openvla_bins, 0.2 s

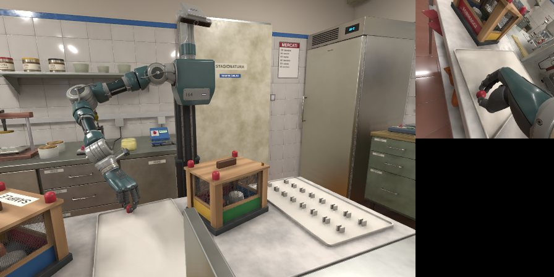R -279 240 773, 2 98 19, 90 6 -44, 15, tips 15 31 124, 24 60 126, 7 61 125, -10 40 63, -21 39 57. Base. Camera 406, -2 -98 -19

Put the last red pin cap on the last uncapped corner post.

127 115 125 128 128 128 0 128 128 128 128 127 128 128 127 128 128 128 127 128 128 127 128 128 128
